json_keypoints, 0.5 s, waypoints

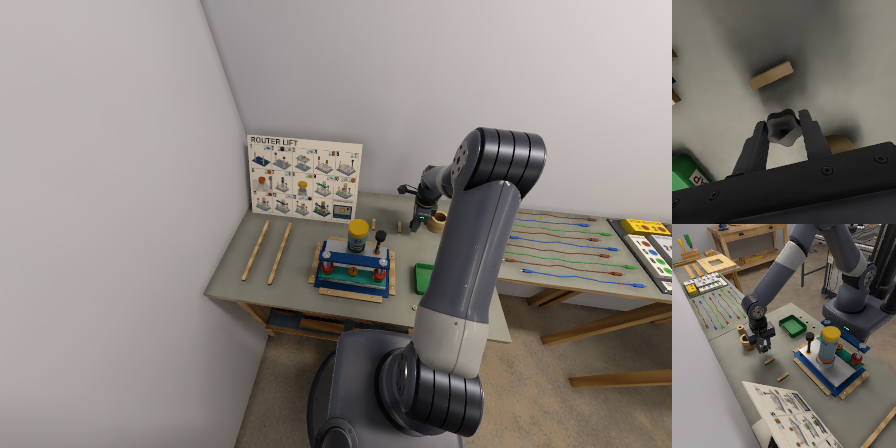R 568 -50 44, 0 0 -100, 99 -14 0, 35. Base. Head 9 52. Camera 16 164 707, 61 9 -79, 15 -99 0
{"arm": {"points": [568.2, -49.7, 163.9, 541.1, -45.9, 43.8, 595.7, -53.6, 43.9]}, "base": [0.0, 0.0, 0.000], "head": [0.150, 0.907]}

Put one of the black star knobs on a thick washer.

{"arm": {"points": [445.5, 17.4, 270.3, 434.8, 18.2, 150.3, 454.7, 17.0, 150.2]}, "base": [-0.2, -0.1, 0.000], "head": [0.148, 0.906]}
